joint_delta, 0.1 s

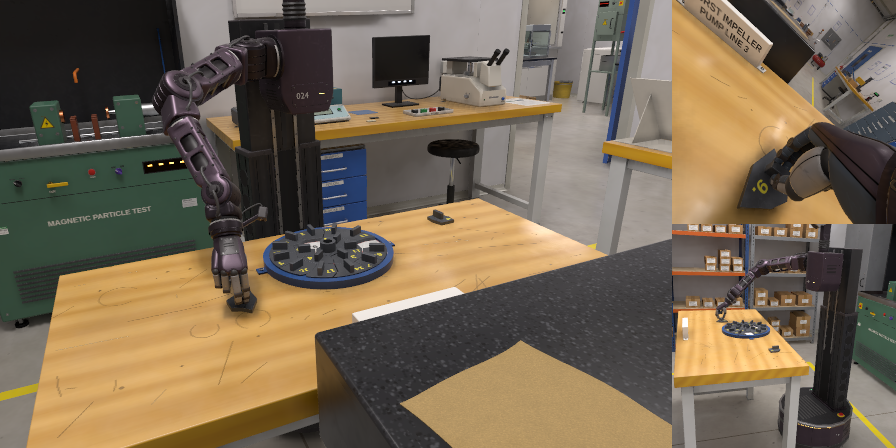R joints 77 57 -122 68 52 -21 70, 548 -427 23, 0 0 -100, 95 -32 0, 6, tips 12 30 104, 20 48 105, 6 49 105, -8 34 53, -18 33 48. Torso joints 698. Base. Camera 1361 -725 497, -79 50 -36, 55 84 -3

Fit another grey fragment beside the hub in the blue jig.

R540519474531543512431494t502511497i499494498m499495498r500500498l500500499 B500500500
